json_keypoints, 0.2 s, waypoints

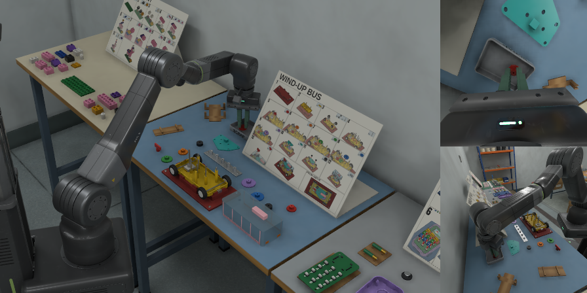R 624 411 828, 0 0 -100, -90 43 0, 12. Base. Camera 130 -1336 1980, 19 80 -57, 97 -23 0
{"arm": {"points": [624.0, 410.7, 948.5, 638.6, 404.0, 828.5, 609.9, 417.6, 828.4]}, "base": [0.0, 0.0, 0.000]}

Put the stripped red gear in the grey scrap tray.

{"arm": {"points": [624.6, 410.5, 944.0, 633.9, 406.5, 824.0, 615.8, 415.0, 824.0]}}
